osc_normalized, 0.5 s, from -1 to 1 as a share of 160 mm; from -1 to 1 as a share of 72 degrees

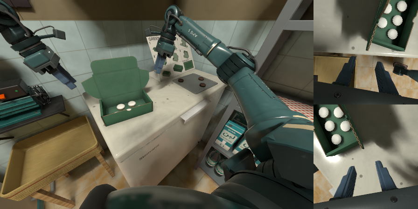R 571 -258 161, 7 31 -95, 98 -22 0, 40. L 574 104 164, 4 -33 -94, -99 -11 -1, 40. Base. Camera 107 -37 350, 70 -33 -63, -43 -90 0

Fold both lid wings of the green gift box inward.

[0.094, 0.095, 0.002, 0.035, 0.001, 0.162, 0.28, 0.031, -0.025, -0.016, -0.033, 0.006, -0.048, 0.27, 0.000, 0.000, 0.000]
